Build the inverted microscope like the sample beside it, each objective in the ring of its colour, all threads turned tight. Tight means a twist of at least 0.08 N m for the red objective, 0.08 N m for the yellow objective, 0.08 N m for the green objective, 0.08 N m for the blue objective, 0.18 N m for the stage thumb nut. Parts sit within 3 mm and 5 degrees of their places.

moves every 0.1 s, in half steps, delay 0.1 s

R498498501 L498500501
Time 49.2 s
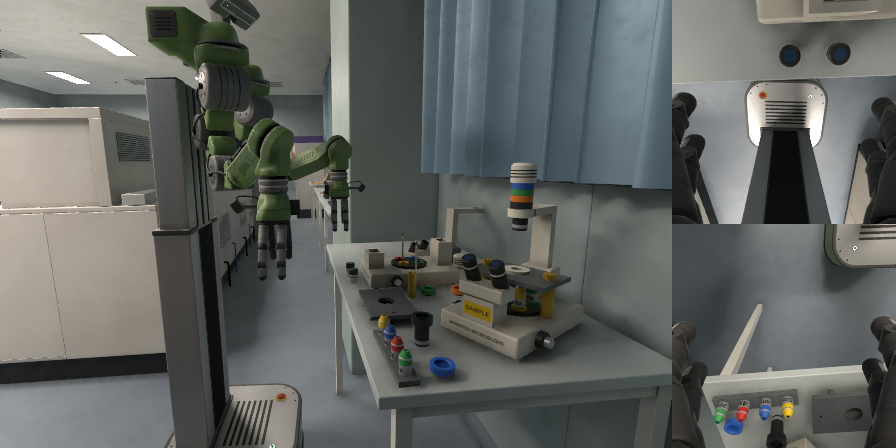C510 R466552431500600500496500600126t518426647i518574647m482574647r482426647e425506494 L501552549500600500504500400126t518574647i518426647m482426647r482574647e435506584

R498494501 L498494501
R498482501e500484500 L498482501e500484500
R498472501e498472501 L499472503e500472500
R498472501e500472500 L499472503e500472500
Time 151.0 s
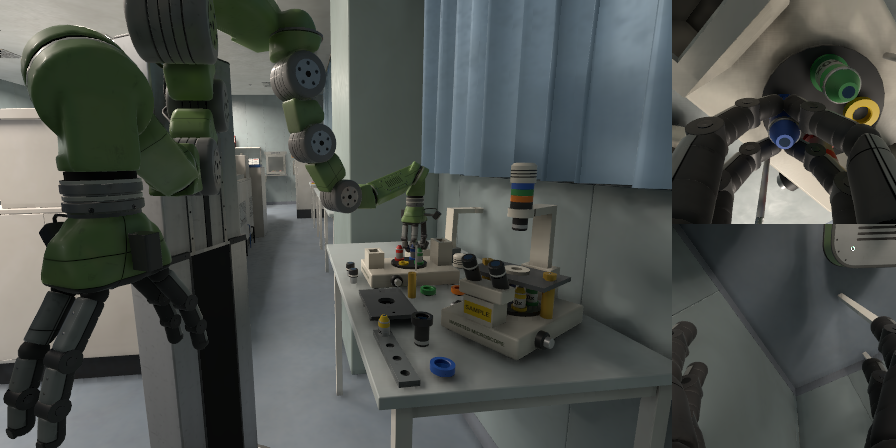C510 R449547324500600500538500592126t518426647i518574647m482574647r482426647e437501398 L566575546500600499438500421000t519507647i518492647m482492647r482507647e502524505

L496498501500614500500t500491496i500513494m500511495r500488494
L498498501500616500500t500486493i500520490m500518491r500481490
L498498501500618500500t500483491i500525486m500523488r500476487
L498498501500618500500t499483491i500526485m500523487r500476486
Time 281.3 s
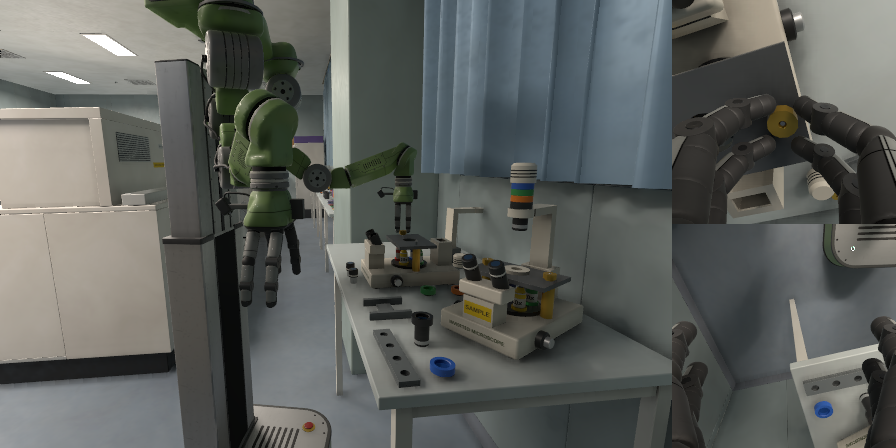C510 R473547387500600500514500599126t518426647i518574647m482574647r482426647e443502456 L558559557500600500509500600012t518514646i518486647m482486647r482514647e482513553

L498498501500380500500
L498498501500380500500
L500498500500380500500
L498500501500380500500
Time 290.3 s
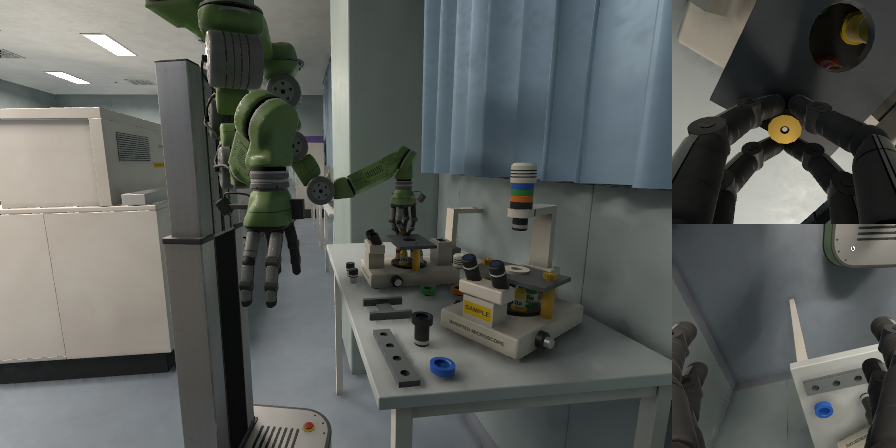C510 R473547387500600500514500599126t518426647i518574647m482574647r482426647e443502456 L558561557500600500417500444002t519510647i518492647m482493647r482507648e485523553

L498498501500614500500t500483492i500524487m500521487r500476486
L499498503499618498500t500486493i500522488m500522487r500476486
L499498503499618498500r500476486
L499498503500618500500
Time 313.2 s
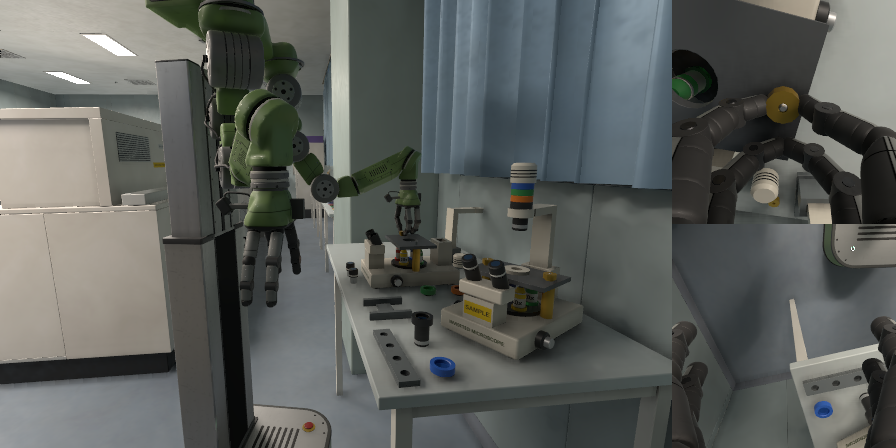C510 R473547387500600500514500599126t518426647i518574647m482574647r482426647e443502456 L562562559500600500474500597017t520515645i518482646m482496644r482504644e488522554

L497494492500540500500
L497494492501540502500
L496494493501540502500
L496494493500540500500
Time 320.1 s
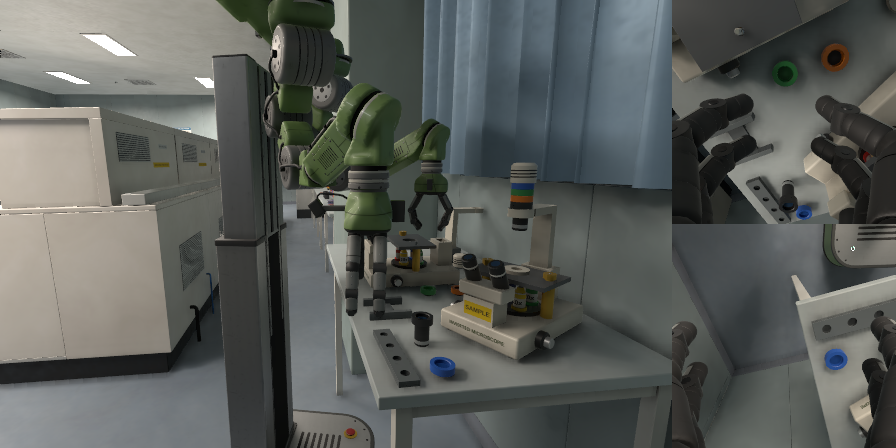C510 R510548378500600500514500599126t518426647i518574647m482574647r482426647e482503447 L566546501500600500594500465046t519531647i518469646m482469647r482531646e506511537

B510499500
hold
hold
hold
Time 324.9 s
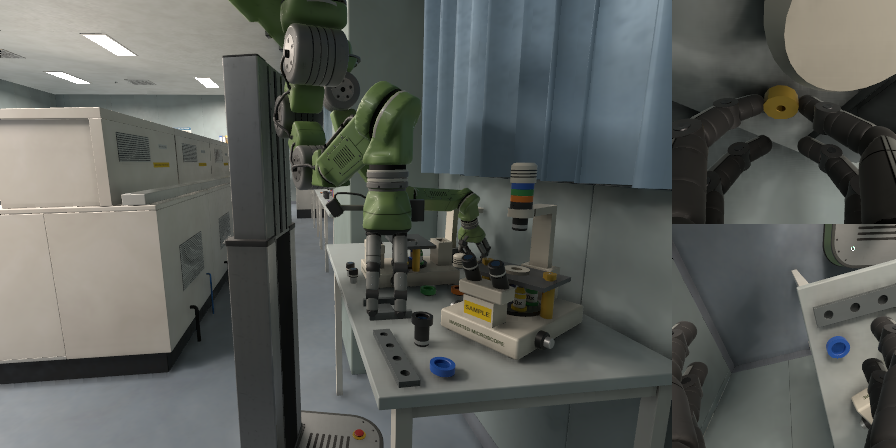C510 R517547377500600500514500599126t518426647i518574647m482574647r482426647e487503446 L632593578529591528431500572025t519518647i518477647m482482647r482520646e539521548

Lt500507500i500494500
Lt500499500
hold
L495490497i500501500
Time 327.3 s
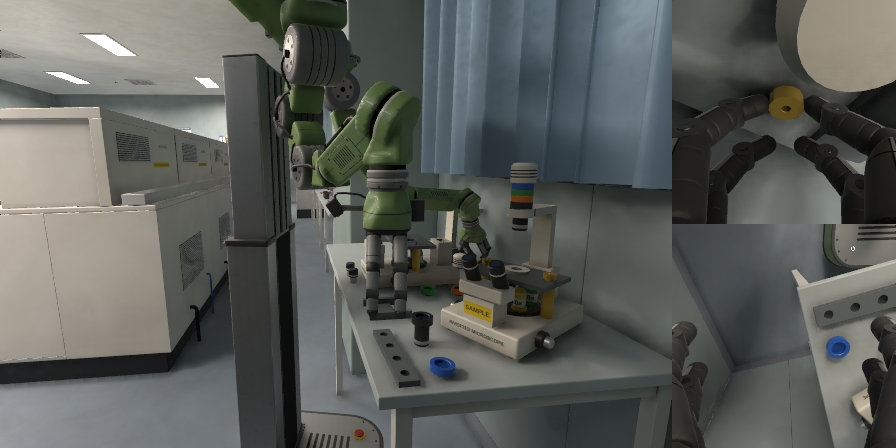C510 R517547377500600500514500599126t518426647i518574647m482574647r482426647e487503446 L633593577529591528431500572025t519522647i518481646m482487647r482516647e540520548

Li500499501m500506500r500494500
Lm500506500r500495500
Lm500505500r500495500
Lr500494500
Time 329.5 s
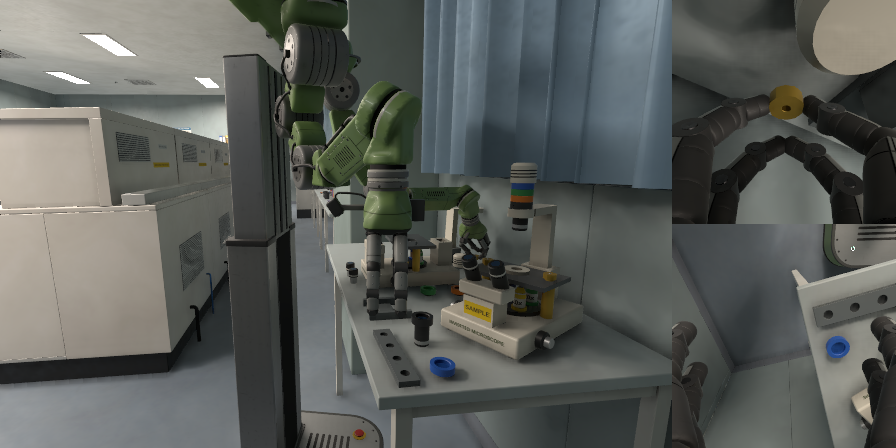C510 R517547377500600500514500599126t518426647i518574647m482574647r482426647e487503446 L633585573538584538431498573020t519519646i518483646m482496646r482507646e532524544

L477438385546504460500t500484493i500521491m500523487r500478488
L463440388541504465500t500483492i500524489m500525485r500476486
L450442399535504472500t500481492i500526488m500527483r500473484
L429442414525504479500t500480491i500528486m500528482r500472483
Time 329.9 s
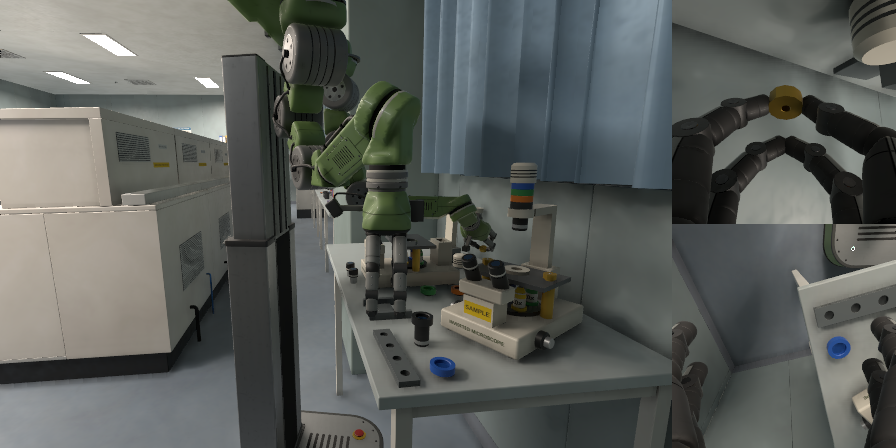C510 R517548377500600500514500599126t518426647i518574647m482574647r482426647e487503446 L629571550559554560432494573019t519518646i518483646m482497646r482507646e519527536

L411442428517504488500
L396444446508504497500
L389448457498504507500
L383458463487504517500
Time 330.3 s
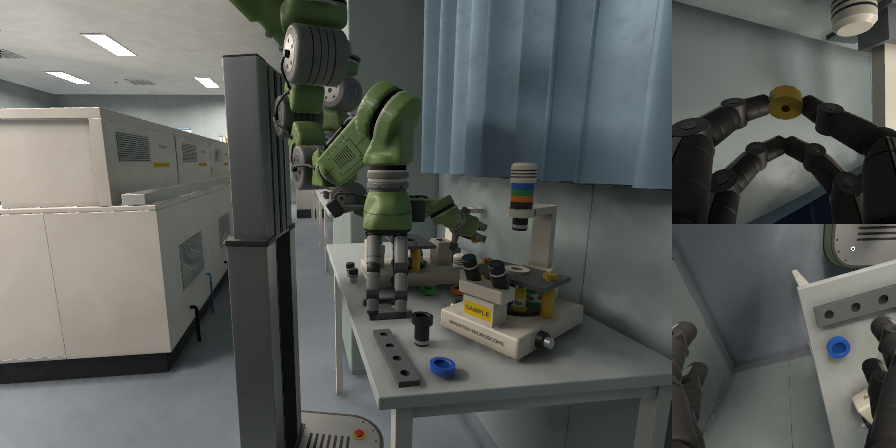C510 R517548377500600500514500599126t518426647i518574647m482574647r482426647e488503446 L612559534566540564434491574018t519518646i518484646m482497646r482506646e507529538

L381466465479504526500
L381476464469504533500
L381482465463502540500
L386478474456502544500
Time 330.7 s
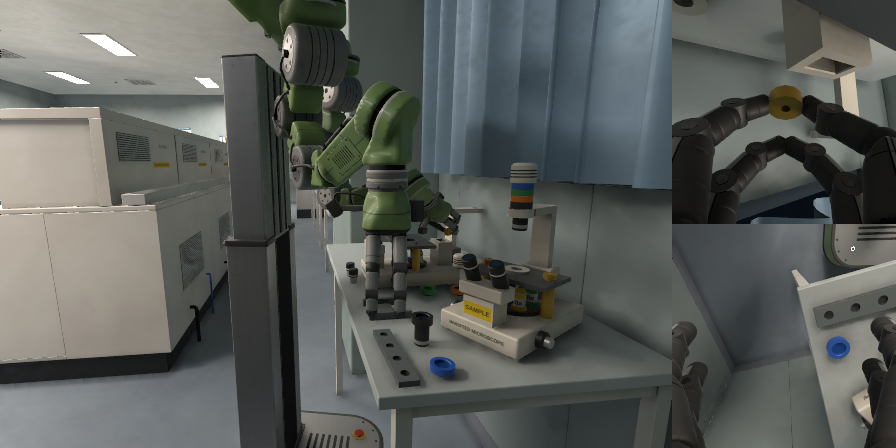C510 R517547377500600500514500599126t518426647i518574647m482574647r482426647e488503446 L587551526560559554438492578018t519518646i518484646m482497646r482506646e497527547

L398472485454502547500
L432488497460502538500
L466508505471500528500
L487514506486500515500
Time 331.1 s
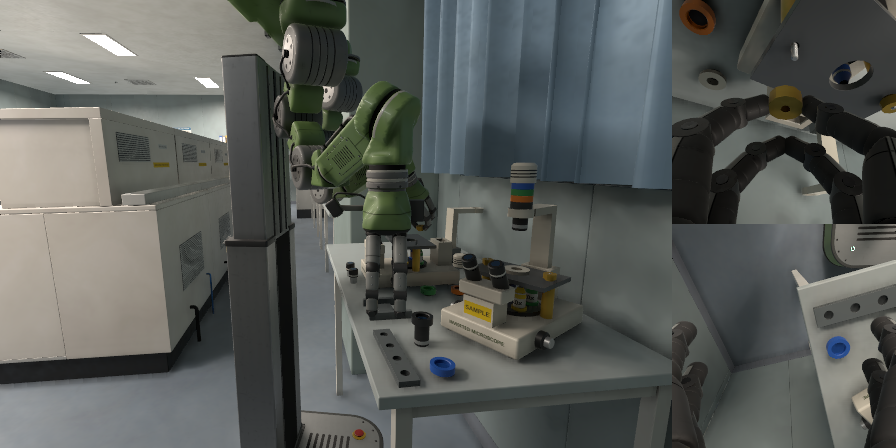C510 R517547377500600500514500599126t518426647i518574647m482574647r482426647e488503446 L566548522539587530441499581018t519518646i518484646m482497646r482506646e491523553

L497506503496500506500
hold
hold
hold
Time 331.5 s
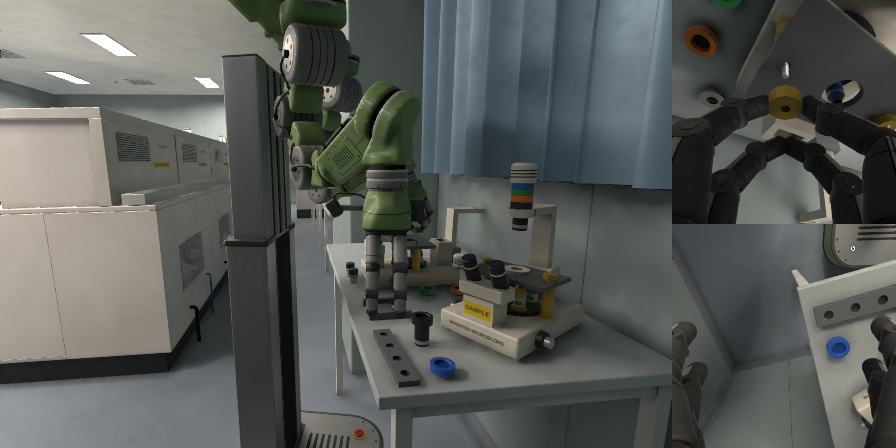C510 R517547377500600500514500599126t518426647i518574647m482574647r482426647e488503446 L564550522533591524441500581018t519518646i518484646m482497646r482506646e489523552

hold
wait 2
L500502500
hold
hold
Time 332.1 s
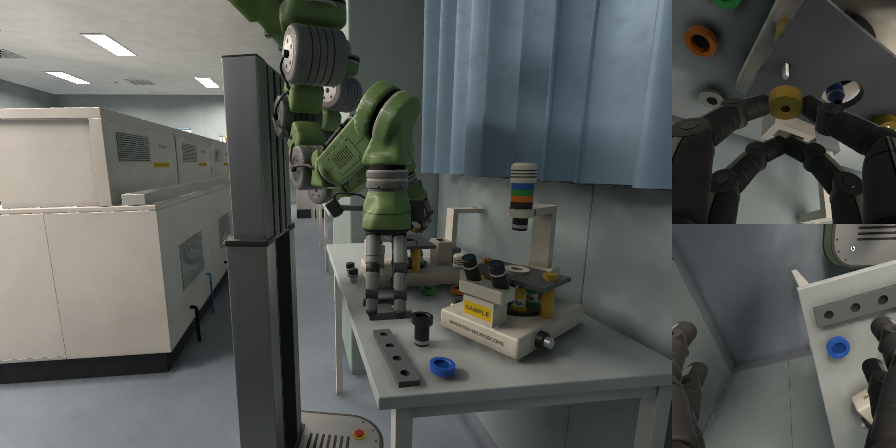C510 R517547377500600500514500599126t518426647i518574647m482574647r482426647e488503446 L565550522533591524441500581018t519518646i518484646m482497646r482506646e489523552

L499498503
L499502503
L498506501499500503500
L500510500
L500510500
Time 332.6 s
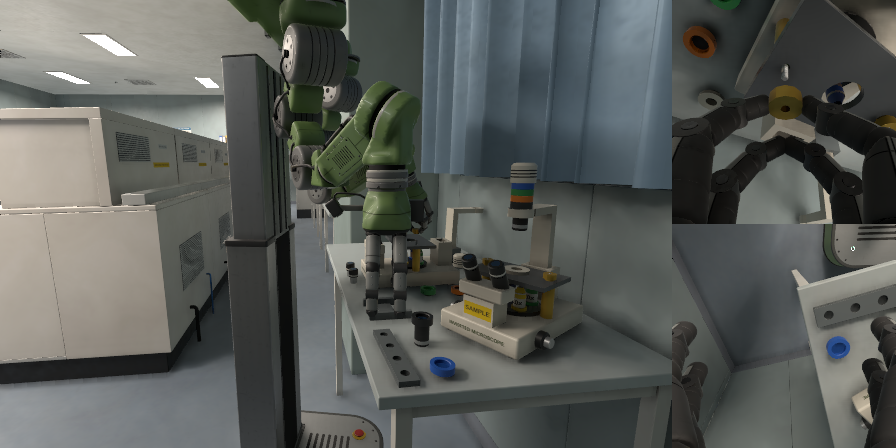C510 R517547377500600500514500599126t518426647i518574647m482574647r482426647e488503446 L564551522532592524441500581018t519518646i518484646m482497646r482506646e489523552

L501510502
L500512500t500486494i500520492m500521488r500480489
L500512500501500502500t500492497i500512496m500514493r500487494
L500510500
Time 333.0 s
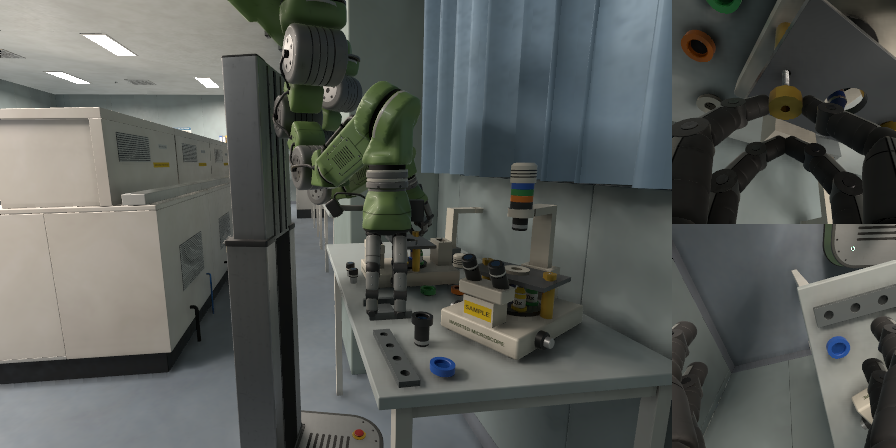C510 R517547377500600500514500599126t518426647i518574647m482574647r482426647e488503446 L565553522532592524441499581019t519518646i518484646m482496646r482507646e489524552

L499510503
L499512503t500491497m500514493
L498512501
L498510501
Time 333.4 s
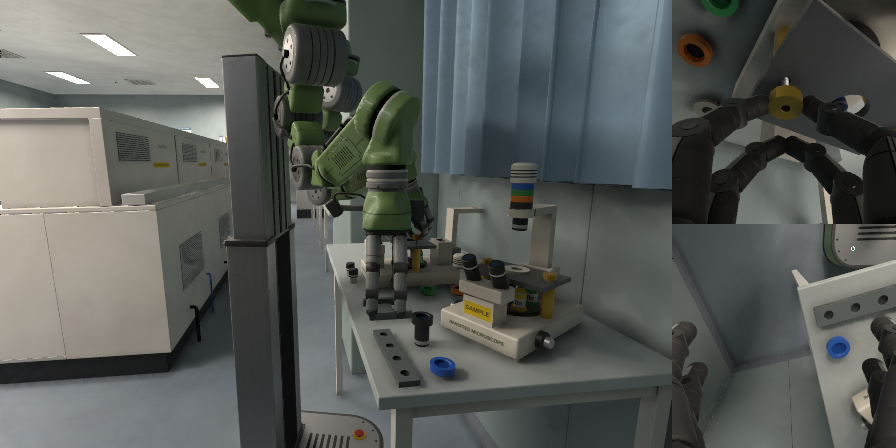C510 R517547377500600500514500599126t518426647i518574647m482574647r482426647e488503446 L565555522531592524441499581020t519519646i518483646m482496646r482507646e489524553

L498510501
L500510500
L498512501
L498508501
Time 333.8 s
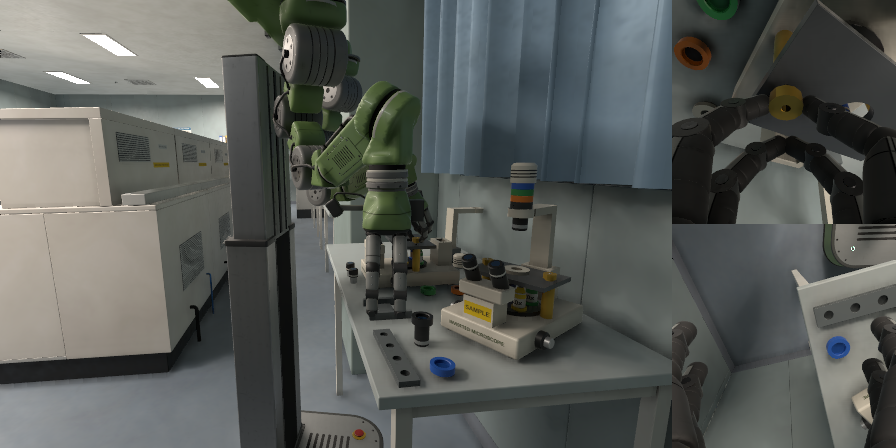C510 R517547377500600500514500599126t518426647i518574647m482574647r482426647e488503446 L565558522531592524441499581020t519519646i518483646m482496646r482507646e488524553

hold
L498500501t500488496i500516494m500518491r500483492
Lt500487495m500518490r500482491
L498500501
Li500517494
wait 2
Lt500492497i500511496m500512494r500488494
L498498501t500498499i500503499m500503499r500497499
Lt500501500i500499500m500499500r500501500
Lt500501500i500499500m500499500r500501500
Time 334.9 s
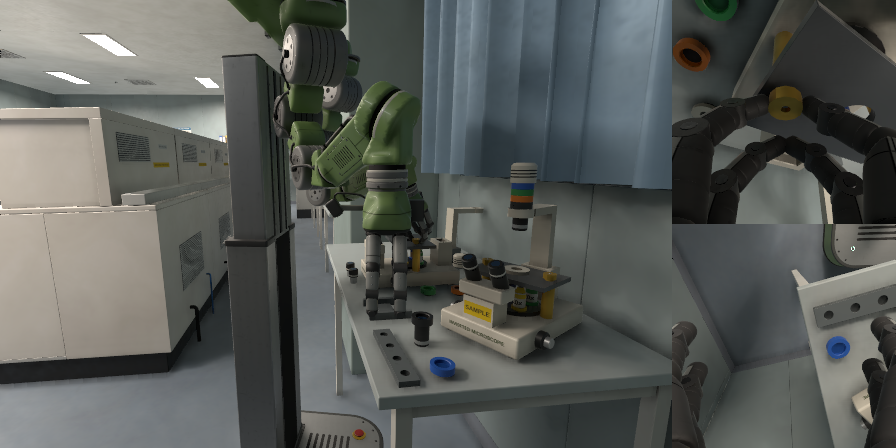C510 R517547377500600500514500599126t518426647i518574647m482574647r482426647e488503446 L565559522531592524441499581022t518520646i518482646m482495647r482508647e488525553

Lt500502500i500498500m500498500r500502500
L498496501t500502500i500498500m500498500r500502500
L498482501t500507500i500493500m500491500r500509500
L500470500t500510500i500490500m500482500r500517500
L500476500t500507500i500493500m500481500r500516500
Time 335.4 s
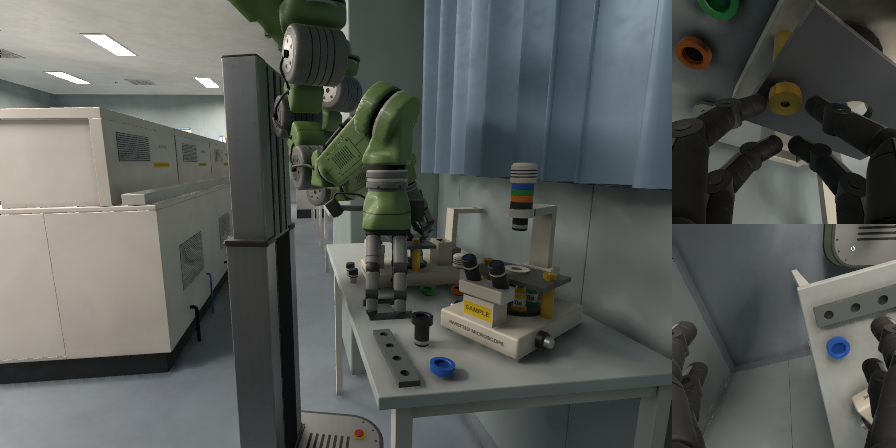C510 R517547377500600500514500599126t518426647i518574647m482574647r482426647e488503446 L565557522531592524441499581028t518523646i518479647m482492647r482512647e488524553

Lt500502500i500497500
Lt500498501
L499500503
L499500503498496501500t500498500i500503500m500504500r500497500
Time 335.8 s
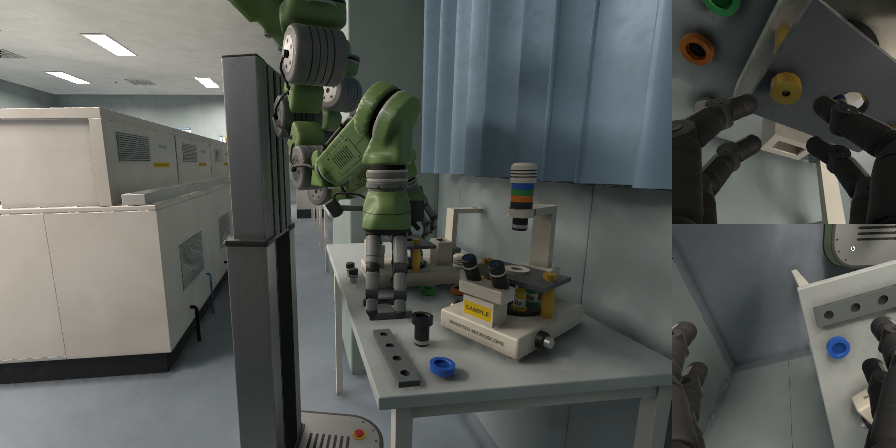C510 R517547377500600500514500599126t518426647i518574647m482574647r482426647e488503446 L565554522531592524441499581040t518529647i518472647m482473647r482527647e489524552

L496496501486476502500t500493500i500509500m500508500r500491500
L495492497474452504500t500488500i500511500m500506500r500489500
L495492497465428509500t500494500i500505500m500506500r500495500
L495498497462416513500t500494500i500505500m500505500r500496500
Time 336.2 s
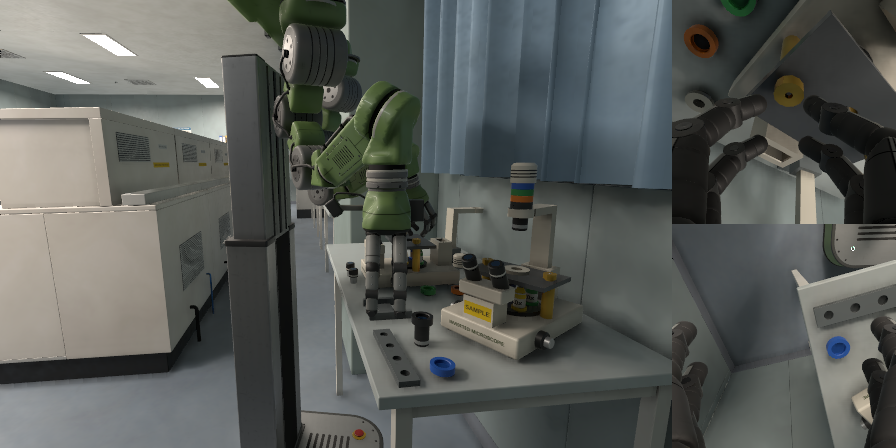C510 R517547377500600500514500599126t518426647i518574647m482574647r482426647e488503446 L564554522524595519424506565023t518519647i518480647m482479647r482519647e490524550

L494500496465412516500t500495498i500508498m500509498r500492498
L492502496470416518500t500497500i500502500m500502500r500498500
L493504498478432518500
L494504500485452513500i500498501
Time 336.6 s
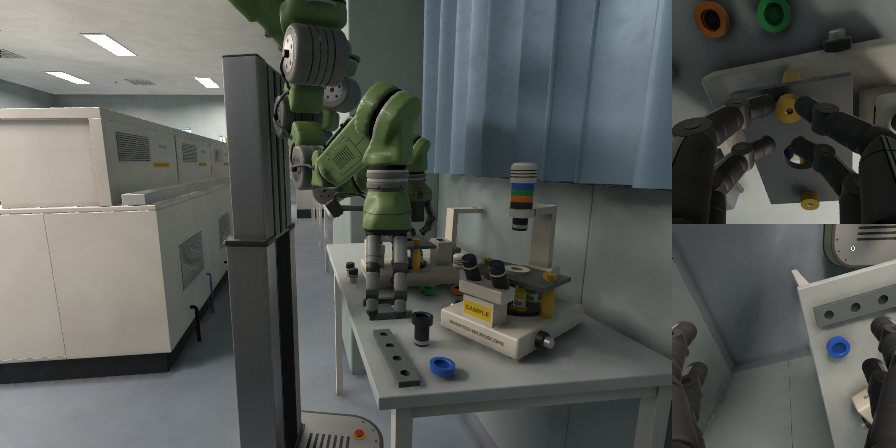C510 R517548377500600500514500599126t518426647i518574647m482574647r482426647e488503446 L562554520505600504400505506014t518515646i518485646m482485646r482514646e494523545

L496502501494474506500m500499500
hold
hold
L500500500
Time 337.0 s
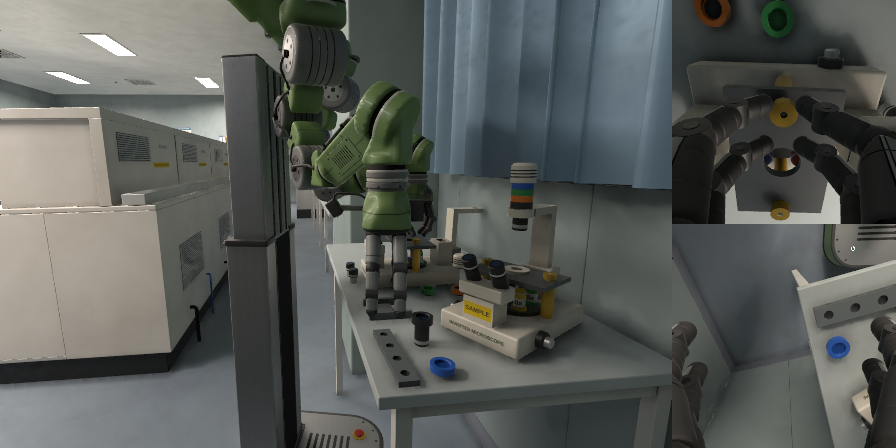C510 R517547377500600500514500599126t518426647i518574647m482574647r482426647e488503446 L561554520500600500401500489016t518516647i518484647m482484647r482516647e494520545

L500502500t500496500i500503500m500503500r500497500
L499514503t500494500i500506500m500505500r500495500
L499526503t500494500m500505500r500495500
L499532503t500494500i500506500m500505500r500495500
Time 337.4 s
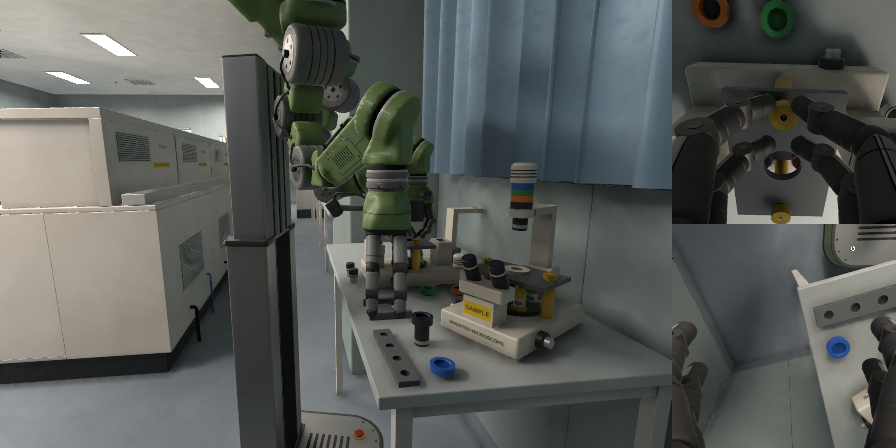C510 R517547377500600500514500599126t518426647i518574647m482574647r482426647e488503446 L561557520500600500401500490008t518511647i518487647m482487647r482513647e494521545

L500530500t500494500i500506500m500505500r500495500
L500518500i500506500m500505500r500495500
Lm500505500r500494500
Lt500495497i500507496m500505497r500494497
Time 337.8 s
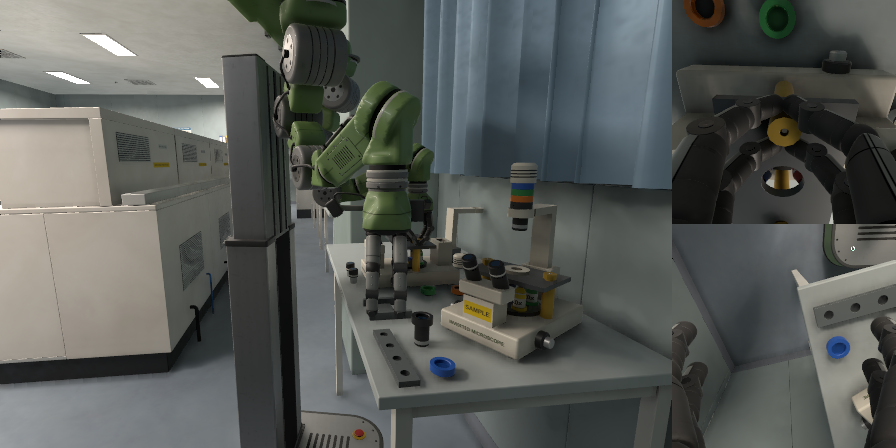C510 R517547377500600500514500599126t518426647i518574647m482574647r482426647e488503446 L562561520500600500401500490000t518506647i518492648m482492647r482508647e493524545

Lt500489494i500515491m500514492r500486492
Lt500485492i500522488m500520489r500480488
Lt500487494i500519491m500516492r500483491
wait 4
L500498500
hold
hold
L501498502500550500500
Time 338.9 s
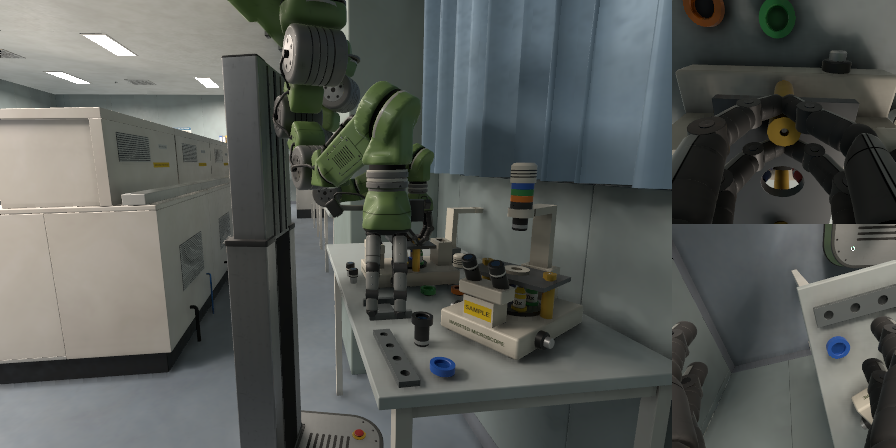C510 R517547377500600500514500599126t518426647i518574647m482574647r482426647e488503446 L562562520500600500401500490000t519504646i518493647m482495645r482506646e493525545

L501498502500598500500
L501498502500620500500t500487493i500520490m500516492r500482491
L499500503500622500500t499486492i500523488m500519490r500480489
L499500503500622500500t499484491i500525486m500521489r500478488
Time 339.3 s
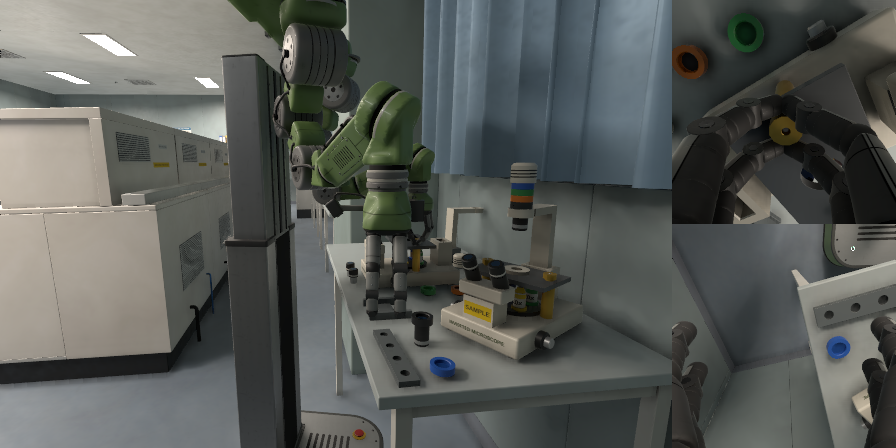C510 R517548377500600500514500599126t518426647i518574647m482574647r482426647e488503446 L562561520500600500416500554000t519503646i518493647m482495645r482506646e493523545

L499500503500622500500t499483491i500526485m500522488r500477487
L499500503500622500500
L501500502500622500500
L501500502499622498500
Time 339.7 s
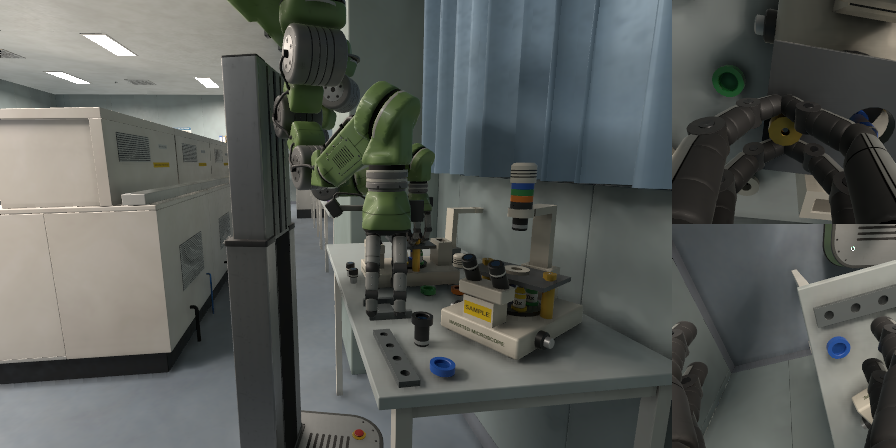C510 R517548377500600500514500599126t518426647i518574647m482574647r482426647e488503446 L562561520500600500478500597000t519503646i518493647m482495645r482505646e492519545

L501500502499622498500
L501500502500622500500
L501500502500622500500
L500500500500622500500r500479488
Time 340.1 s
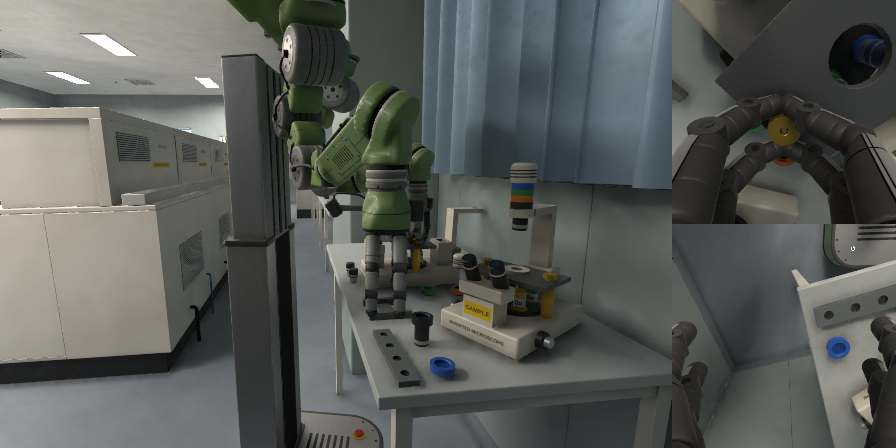C510 R517547377500600500514500599126t518426647i518574647m482574647r482426647e488503446 L562561520500600500562500579000t519503646i518493647m482497645r482504645e491516546

L500498500499622498500t500486492i500524487
L498498501499622498500
L498498501500622500500t500485492
L498500501500622500500i500524486
